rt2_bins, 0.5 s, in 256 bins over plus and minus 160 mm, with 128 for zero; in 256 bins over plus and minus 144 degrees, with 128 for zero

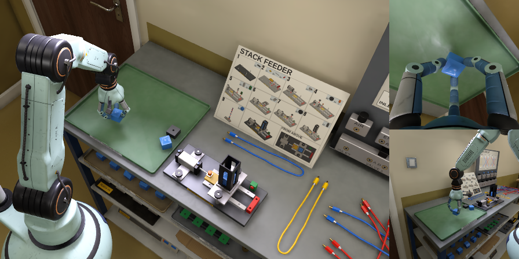R 410 156 981, 1 0 -100, -16 99 0, 40, tips 0 -26 146, 25 15 146, -25 15 147. Base. Camera -181 -621 2104, 49 35 -80, 57 -82 -1

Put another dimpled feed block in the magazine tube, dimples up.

0 127 118 230 128 128 110 210 128 128 128 128 128 128 128 128 128 128 128 128
